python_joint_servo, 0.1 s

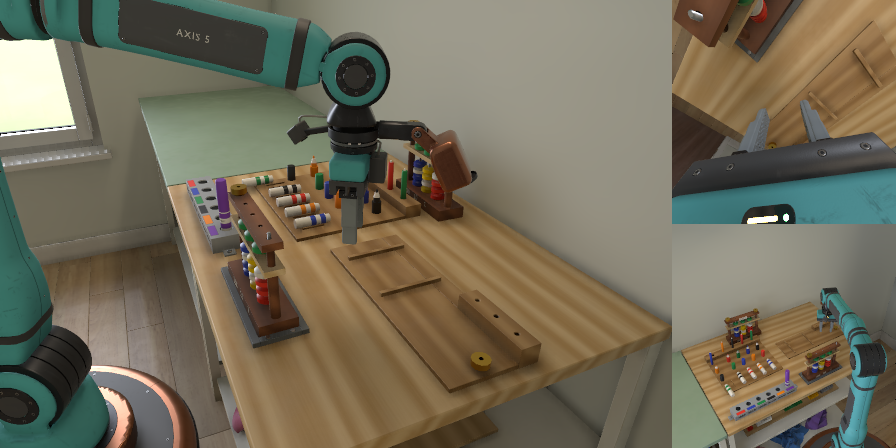R joints 35 -4 107 0 77 11, 514 -310 926, -1 1 -100, 71 70 0, 44. Base. Camera 134 -838 1258, 49 74 -45, 83 -56 -1
arm.servo_j([0.602, -0.067, 1.876, 0.003, 1.339, 0.188])
arm.gripper.move(0.044)
base.move(0.000, 0.000, 0.000)

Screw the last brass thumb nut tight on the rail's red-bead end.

arm.servo_j([0.669, 0.038, 1.801, -0.001, 1.302, -0.253])
